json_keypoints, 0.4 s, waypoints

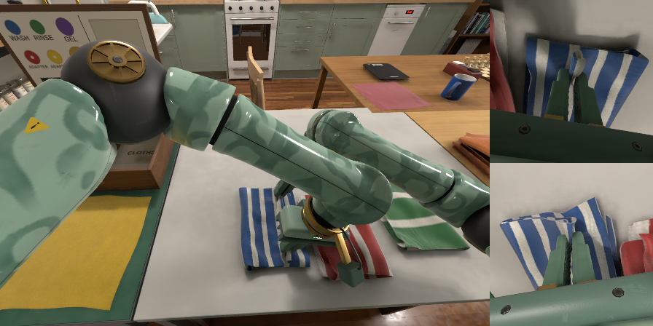R 525 -92 793, 0 35 -94, 0 -94 -35, 5. L 384 -91 796, 1 26 -97, -1 97 26, 7. Base. Head 0 46. Camera 221 0 1216, 70 0 -72, 0 -100 0
{"right": {"points": [524.8, -134.3, 905.7, 524.6, -80.5, 797.8, 524.6, -103.6, 789.1]}, "left": {"points": [382.2, -122.5, 912.3, 383.8, -77.8, 800.0, 384.1, -104.3, 792.9]}, "base": [0.0, 0.0, 0.000], "head": [0.000, 0.800]}

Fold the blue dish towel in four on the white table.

{"right": {"points": [524.8, -134.1, 905.5, 524.5, -73.2, 800.2, 524.6, -110.4, 786.3]}, "left": {"points": [381.2, -122.1, 912.3, 382.8, -71.4, 801.6, 383.2, -110.5, 791.1]}}
